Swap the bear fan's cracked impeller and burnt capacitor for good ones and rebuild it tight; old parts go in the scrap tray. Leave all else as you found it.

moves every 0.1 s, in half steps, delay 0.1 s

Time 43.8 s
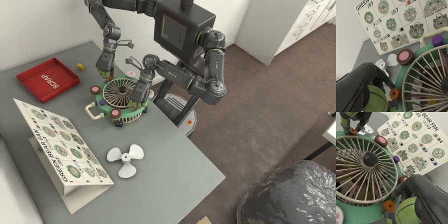C552 R449706456500600499473499404010t518529624i515564626m506544571r490540562l479539556e418652547 L487707413500600500539500592009t513470624i515434625m506457571r490460563l479461557e569668409

R504496499501590502500e523482425 L503498500500590500500
R504496499500596500500t498505500i501493500m499500503r499500503l500500502 L503498500500594500500t502495500i499504500m500500502r500500503l500500502e568496500
R502498499500594503500t498505500i500493500 L501498502500594500500i499504500
R500498500501588502500t499505500i500497499r500500502 L500496500501588502500i500499500r500500502
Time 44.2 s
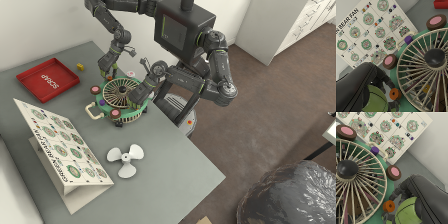C552 R450706456501600499423500436013t517527624i515566626m507544572r490540564l479539558e422649534 L488707413501600500584499553011t513471624i515432625m506457573r490460564l479461558e582668409

R501498504501530502500t500502499i500494498 L498496501501530502500t501498499i501503499
R501498504500458500500t501507498i501490497m500500498r500500498l500500499 L500496503500460503500t501493498i502507498m500499498r500500497l500500498
R499498506500418500500m500500497r500500497l501500497e469498572 L498496507500418500500t501492497i501508498m500500497l501500497
R500498507499406498500m500500497r500500497 L498496507500406500500t501492498m500500497r500500497
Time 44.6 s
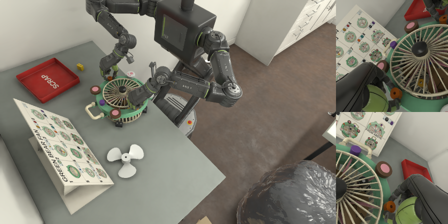C552 R450706455500600500412500453009t515529624i515563626m506544574r490540566l479539559e424650529 L488707412500600500594500535009t515469624i516434625m506457573r490460566l479461559e585667409

R501498504500404497500t500508498i502490497m500500497r500500497l501501497 L498496504500404500500t502493498m500500497r500500497l501499497e429496499
R501500504499406498500l500500498 L500496503500406500500l500500498
R500498503497432500500t500503499i501496499m500500499r500500499l500500499 L500496503499434498500t501497499i500503499m500500499r500500499l500500499
Rt500499500i500501500m500500502r500500502l500500501 L500496503499474498500t500501500i500499500m500500502r500500502l500500502
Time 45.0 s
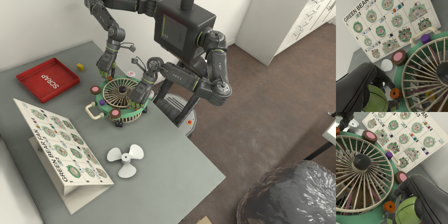C552 R450706456500600500463500407009t517529624i516563626m506544570r490540562l479540555e419652545 L488707413500600501549500587008t514469624i516435625m506456570r490460561l479460555e572667409

R501498502500524500500t499497500i499503500m500500502r500500502l500500502 L501496502500522500500t500501500i500498500l500500502
R501498502501566502500t499496500i499504500e512486453 L501498502500566500500e555494496
R503498500501588502500 L503500500499588498500
R504496499500594500500t498503500i500496500m500499502r500500503l500499503 L504498499500594500500t501498500m500500503r500500503l500500503
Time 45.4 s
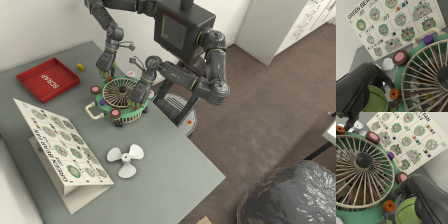C552 R449706456500600500453500412013t517526624i515566626m506544572r490540563l479540557e419651543 L487707413500600500558500581011t513471624i516433625m506456571r490460563l479461557e575667409

R502496499500594503500t498505500i500493499e533490414 L503496500501594502500t501500500i499502500
R500498500501592502500t499505500i501495499 L500498500501592502500t501498500i499500500
R501498502501544502500t500502500i500499499 L500498500500544503500t501494499i500504500m500500499r500499499l500500499
R502498503501472502500t501504499i501494499r500500499l501501499 L500498503500472503500t501491498i501507499m500500497r500500497l501500497
